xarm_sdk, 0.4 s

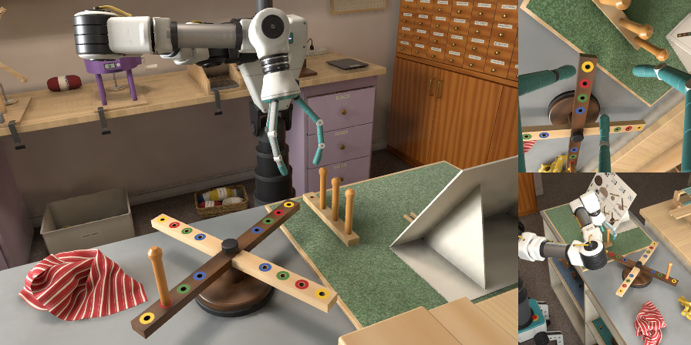R 523 -150 192, 32 3 -95, 92 23 32, 86, tips 0 -50 200, 43 24 200, -43 25 200. Base. Camera 1261 -475 588, -85 28 -46, 34 94 -6
arm.set_servo_cartesian([523.2, -150.2, 191.7, 161.4, 2.6, 103.2])
arm.set_gripper_position(420)
arm.move_thumb(0.0, -49.7, 199.5)
arm.move_index(42.8, 24.3, 199.6)
arm.move_middle(-43.1, 24.9, 199.8)
base.move(0.0, 0.0, 0.0)

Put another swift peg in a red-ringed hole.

arm.set_servo_cartesian([471.6, -60.7, 172.6, 165.3, -0.1, 108.6])
arm.set_gripper_position(422)
arm.move_thumb(0.0, -49.9, 199.5)
arm.move_index(43.2, 24.5, 199.6)
arm.move_middle(-43.3, 25.1, 200.0)
base.move(0.1, 0.0, 0.0)
